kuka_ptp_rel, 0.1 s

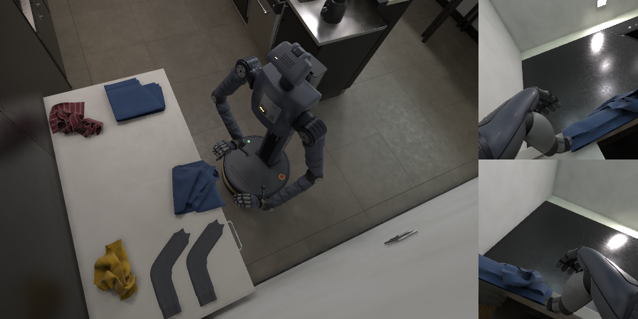R joints 14 25 -93 84 -106 -101 121, 371 -68 781, 100 4 -9, 9 -3 100, 58, tips 14 10 124, 21 83 125, 4 83 125, -13 84 122, -28 86 109. L joints -7 27 -22 74 4 68 24, 454 188 780, 78 -61 -8, -9 3 -100, 58, tips 15 -10 124, 21 -84 125, 4 -84 125, -13 -84 122, -27 -87 110. Torso joints 666. Base. Camera 852 426 2252, -35 -25 -90, -75 65 11

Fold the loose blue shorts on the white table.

R: PTP_REL {A1 0.23, A2 -0.20, A3 0.18, A4 -0.47, A5 0.25, A6 0.21, A7 0.36}
R: GRIP(63.5)
L: PTP_REL {A1 0.61, A2 -0.45, A3 -0.26, A4 -0.85, A5 -0.20, A6 0.17, A7 -0.04}
L: GRIP(64.3)
L: SET_thumb({thumb_x 0.2, thumb_y 1.8, thumb_z 0.0})
L: SET_index({index_x 0.0, index_y -1.2, index_z 0.0})
L: SET_ring({ring_x 0.0, ring_y -1.2, ring_z 0.0})
L: SET_little({little_x 0.0, little_y -1.3, little_z 0.0})
